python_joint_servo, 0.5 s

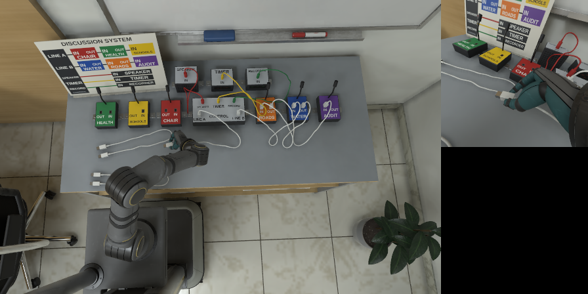R joints 16 31 -28 115 73 61 -85, 420 -123 64, -11 52 -85, 99 9 -8, 5, tips 13 26 105, 13 51 106, 6 37 54. Torso joints 477. Base. Camera 113 -289 1280, 23 -2 -97, -4 -100 2
arm.servo_j([0.279, 0.547, -0.490, 2.006, 1.275, 1.072, -1.491])
arm.gripper.move(0.005)
arm.move_thumb(0.013, 0.026, 0.105)
arm.move_index(0.013, 0.051, 0.106)
arm.move_middle(0.006, 0.037, 0.054)
torso.move(0.477)
base.move(0.000, 0.000, 0.000)

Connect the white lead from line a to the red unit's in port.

arm.servo_j([-0.175, 0.385, -0.627, 1.922, 0.824, 0.556, -1.036])
arm.gripper.move(0.000)
arm.move_thumb(0.014, 0.040, 0.101)
arm.move_index(0.015, 0.039, 0.102)
arm.move_middle(0.006, 0.037, 0.053)
